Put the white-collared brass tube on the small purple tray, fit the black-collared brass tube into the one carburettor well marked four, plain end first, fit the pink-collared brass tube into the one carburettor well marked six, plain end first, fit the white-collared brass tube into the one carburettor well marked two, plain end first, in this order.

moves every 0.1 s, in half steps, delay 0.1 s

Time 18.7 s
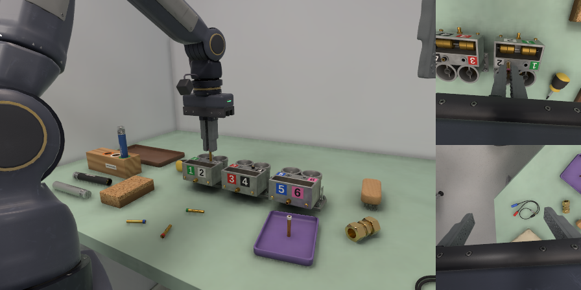C516 R546504293500600500474500596110e495440234 L494548415500600500417500556006e447446369

L535458474
L560472457
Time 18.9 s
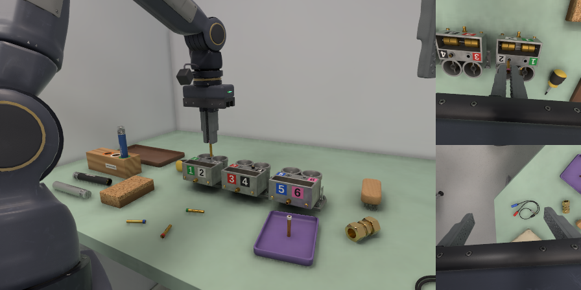C516 R546504293500600500474500596110e495440234 L496543414500600500417500556006e446445367

L577486445
L588494440
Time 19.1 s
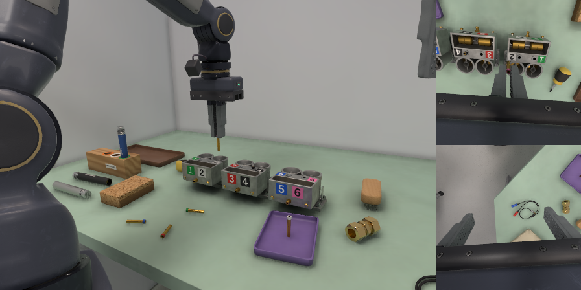C516 R546504293500600500474500596110e495440234 L501540410500600500417500556006e447444367

L588496438
L591498435
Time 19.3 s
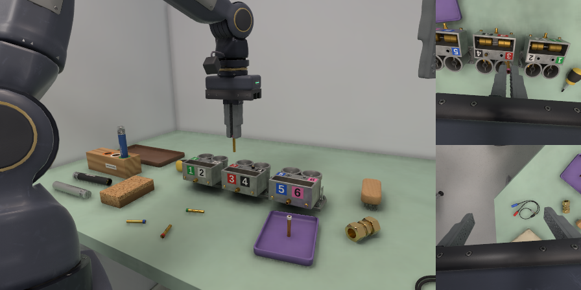C516 R546504293500600500474500596110e495440234 L510539404500600500417500556006e451445367

L590498437e552516506
L592498437
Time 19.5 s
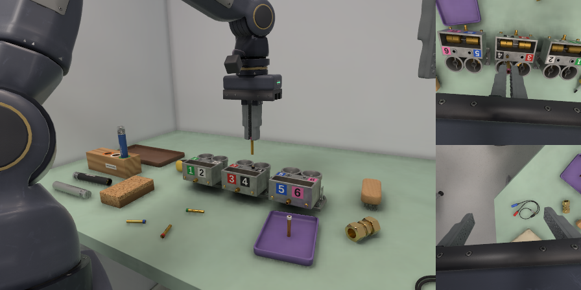C516 R546504293500600500474500596110e495440234 L520539398500600500417500556006e456446367

L584502440
L571514448
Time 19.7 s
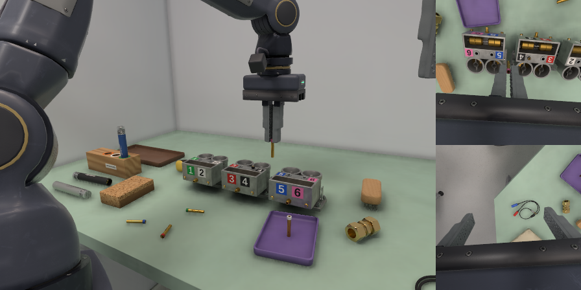C516 R546504293500600500474500596110e495440234 L529539391500600500417500556006e462448368

L551526462
L527530479
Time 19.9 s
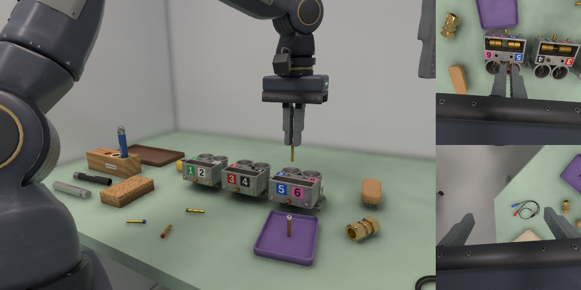C516 R546504293500600500474500596110e495440234 L537541386500600500417500556006e468450367

L509524491
L500514498
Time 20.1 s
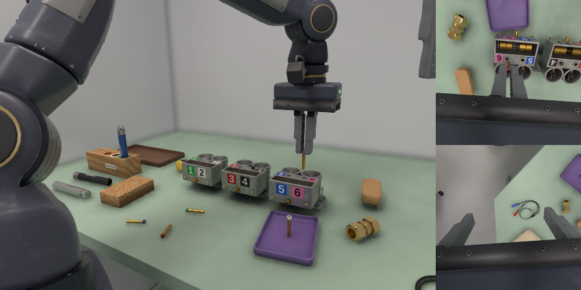C516 R546504293500600500474500596110e495440234 L541544383500600500417500556006e471452367

hold
hold
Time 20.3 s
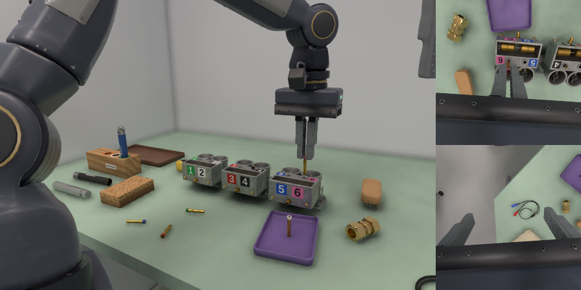C516 R546504293500600500474500596110e495440234 L541546383500600500417500556006e472452367

hold
L498502500
L498506500
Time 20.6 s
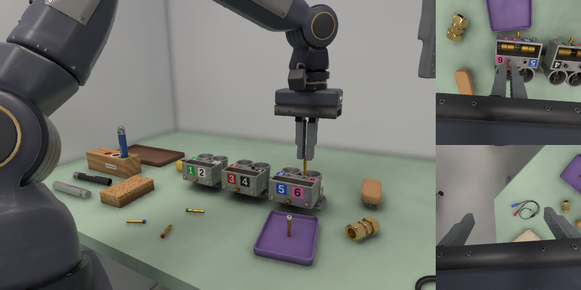C516 R546504293500600500474500596110e495440234 L541546383500600500417500556006e472452367

L496508498
L498508498
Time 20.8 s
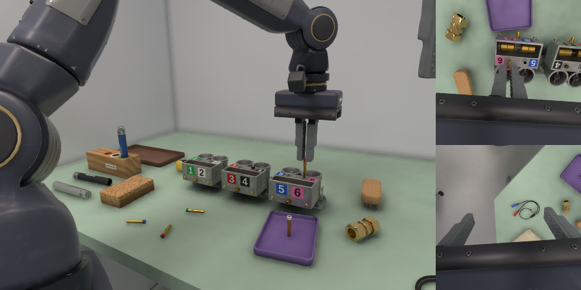C516 R546504293500600500474500596110e495440234 L541547383500600500417500556006e473453368

hold
L498502498
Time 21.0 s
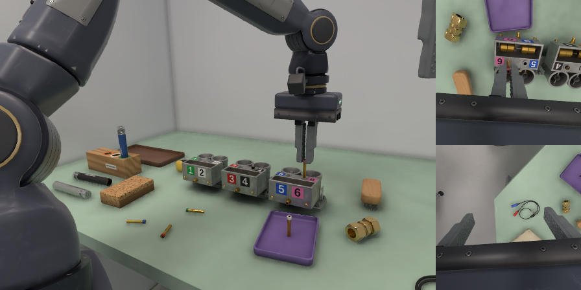C516 R546504293500600500474500596110e495440234 L541548383500600500417500556006e473453368

hold
hold
L498502498
